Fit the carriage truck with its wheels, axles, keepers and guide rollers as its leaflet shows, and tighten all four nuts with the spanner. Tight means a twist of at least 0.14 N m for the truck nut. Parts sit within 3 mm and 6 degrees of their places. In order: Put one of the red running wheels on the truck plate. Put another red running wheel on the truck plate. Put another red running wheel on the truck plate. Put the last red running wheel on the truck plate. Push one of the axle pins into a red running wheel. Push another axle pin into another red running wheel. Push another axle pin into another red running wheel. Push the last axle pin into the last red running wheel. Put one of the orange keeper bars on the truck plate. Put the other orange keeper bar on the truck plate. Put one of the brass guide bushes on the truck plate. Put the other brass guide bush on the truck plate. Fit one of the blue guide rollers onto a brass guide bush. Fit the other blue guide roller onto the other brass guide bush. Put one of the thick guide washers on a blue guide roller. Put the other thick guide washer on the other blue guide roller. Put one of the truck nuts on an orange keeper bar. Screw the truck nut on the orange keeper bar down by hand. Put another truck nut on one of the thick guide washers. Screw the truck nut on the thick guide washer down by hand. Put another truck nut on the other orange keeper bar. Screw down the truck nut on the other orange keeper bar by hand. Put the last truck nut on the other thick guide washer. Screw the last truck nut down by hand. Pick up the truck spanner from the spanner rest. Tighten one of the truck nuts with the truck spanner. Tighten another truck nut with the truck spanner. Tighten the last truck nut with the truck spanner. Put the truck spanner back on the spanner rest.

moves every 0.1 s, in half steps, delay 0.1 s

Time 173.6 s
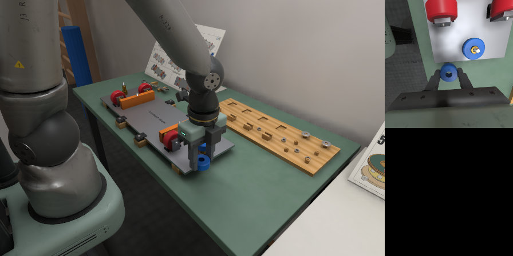C533 R508599365500600500577500564042e448475346

R455450568
R457466567
R461482560
R458492563
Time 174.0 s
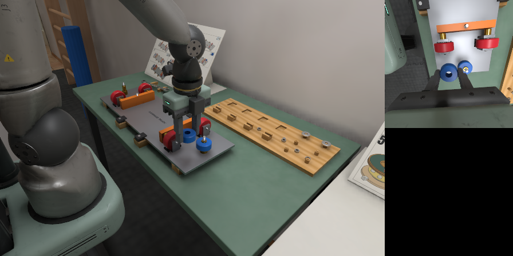C533 R498591380500600500577500564042e436473350

R451496573
R446496584
R443496590
R441498591
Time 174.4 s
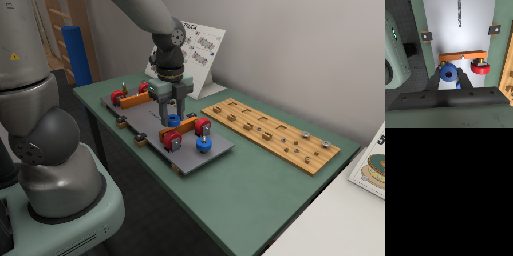C533 R486590397500600499577500564042e434473351

R441498591
R440498590
R441496591
R441496591e564510521
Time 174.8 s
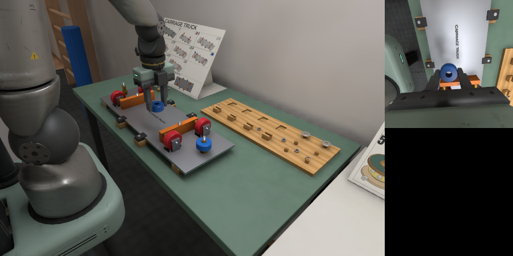C533 R473589418500600499577500564042e442474354

R441498591
R441498591
R440498593
R440496590
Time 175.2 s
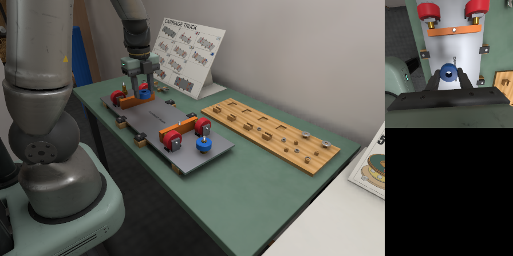C533 R460589438500600499577500564042e457478364

R440496590
R441498591
R441498591
R440496590
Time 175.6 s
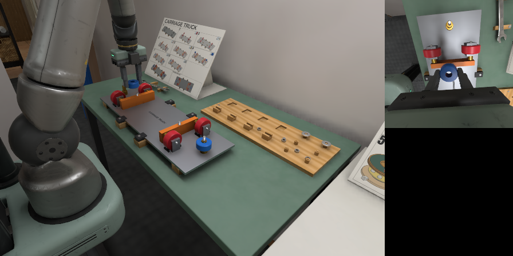C533 R446588458500600499577500564042e462486381

R441498588
R451502575
R462508558
R476516533
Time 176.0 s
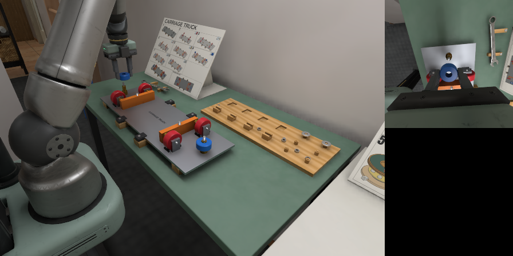C533 R435588475500600499577500564042e461494396

R490524516
R499516504
hold
hold
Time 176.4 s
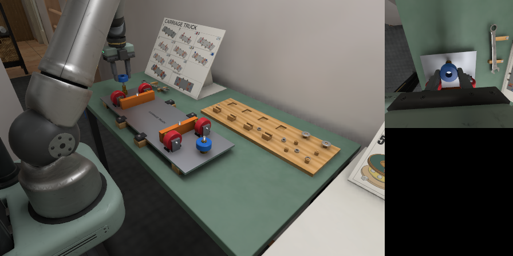C533 R434592477500600500577500564042e461496399

hold
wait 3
R500504500
R499510499
R499518499
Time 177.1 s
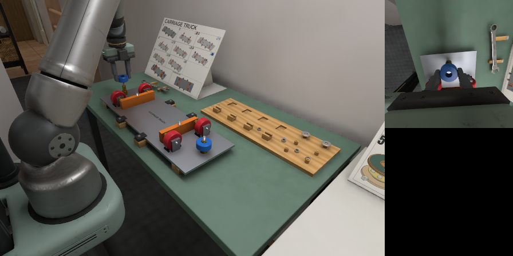C533 R434593477500600500577500564042e461496399

R500524500
R500524500
R500520500
R500520500
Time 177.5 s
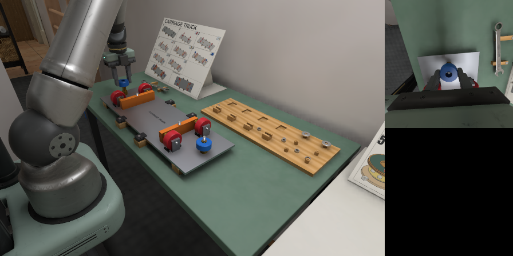C533 R434598477500600500577500564042e461497401

R500522500
R500522500e509510508
R500520500
R500512500
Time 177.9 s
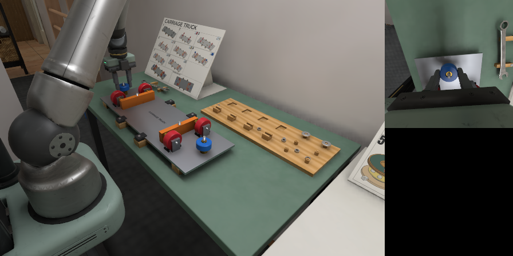C533 R434603477500600500577500564042e463500403

hold
hold
R500502500500500500510
R500502500500500500509
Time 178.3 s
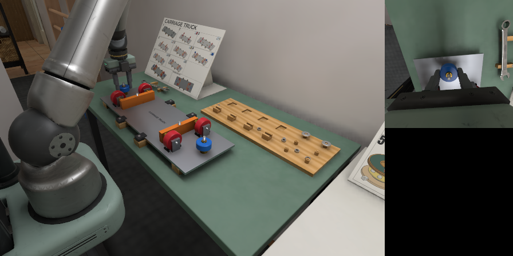C533 R433603477500600500577500564052e463500403

hold
hold
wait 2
R500482500
R503464500
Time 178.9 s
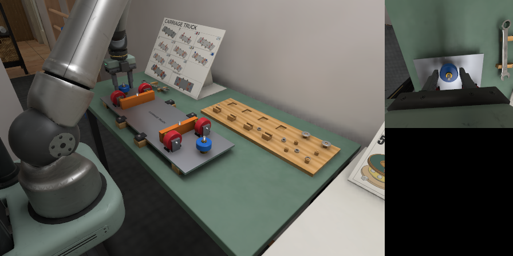C533 R434602477500600500577500564051e462499403

R508452497
R517452491
R539466483500502500500
R561484473500504500500
